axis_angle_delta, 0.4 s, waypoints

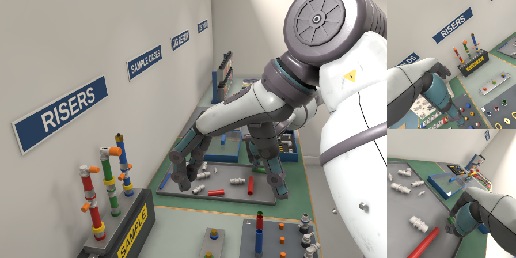R 654 -261 77, 1 -5 -100, 47 -88 5, 11, tips 22 36 153, 23 80 155, 9 54 93. L 584 418 446, 0 0 -100, -100 0 0, 119, tips 22 14 152, 30 -130 154, 6 -130 154. Base. Camera 494 798 714, 33 -85 -41, -94 -33 -6

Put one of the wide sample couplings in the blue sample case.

right position: 1.3 4.9 -1.8; rotation: 0.05 -0.11 -0.99 11.0; gripper: 1.1; thumb: 0.0 0.0 0.0; index: 0.0 0.0 0.0; middle: 0.0 0.0 0.0
left position: 0.0 0.1 -0.1; rotation: -0.99 -0.11 -0.09 0.2
base: 0.0 0.0 0.0
